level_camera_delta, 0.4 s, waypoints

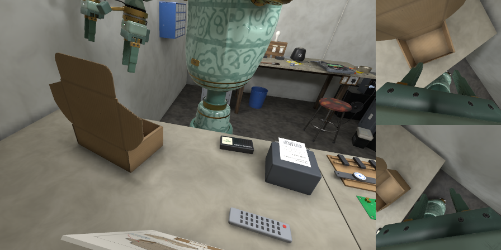R -381 121 811, -20 97 -14, -60 -1 80, 55. L -174 160 591, -20 97 -10, -45 0 89, 74. Base. Camera 414, 3 53 85, 100 -6 0

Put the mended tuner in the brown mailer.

R499500501 L621573455500532495500 B500500500
